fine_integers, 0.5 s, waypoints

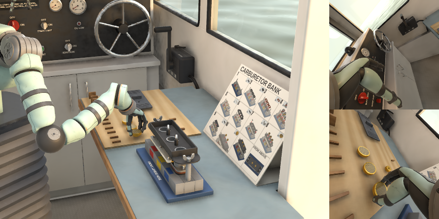R 336 -440 37, -1 0 -100, 100 -4 -1, 35, tips 13 14 105, 18 62 105, 3 62 105. L 441 370 382, 0 0 -100, -100 0 0, 81, tips 13 10 103, 18 -89 104, 3 -89 105. Base. Camera -817 -1516 786, 72 58 -39, 63 -78 0
33574,-44041,3723,-22658,-21746,109,3525,1307,1390,10457,1791,6185,10529,312,6165,10521,44051,36974,38235,-22186,22204,0,8060,1272,1027,10333,1779,-8898,10428,345,-8948,10526,0,0,0

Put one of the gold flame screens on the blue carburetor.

28489,-55451,17523,-21233,-23146,72,2072,1365,2334,10336,1762,5534,10420,329,5754,10426,44027,36915,38264,-22179,22197,6,8060,1272,1027,10333,1779,-8899,10428,345,-8948,10526,0,-1,0
